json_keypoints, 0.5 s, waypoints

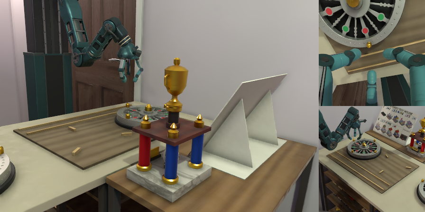R 469 33 189, 1 0 -100, -75 -66 -1, 46, tips 0 -31 152, 27 16 152, -27 16 152. Base. Camera 1260 -828 353, -56 79 -24, 81 59 5
{"arm": {"points": [467.6, 32.6, 308.6, 493.3, 54.4, 188.7, 443.8, 10.7, 188.4], "thumb": [0.0, -31.0, 152.2], "index": [27.2, 15.7, 151.9], "middle": [-27.3, 15.8, 152.1]}, "base": [0.0, 0.0, 0.000]}

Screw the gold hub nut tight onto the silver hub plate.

{"arm": {"points": [467.0, 32.5, 308.3, 491.7, 54.4, 188.3, 442.1, 10.5, 188.4], "index": [27.8, 16.4, 152.4], "middle": [-26.5, 15.6, 152.1]}}
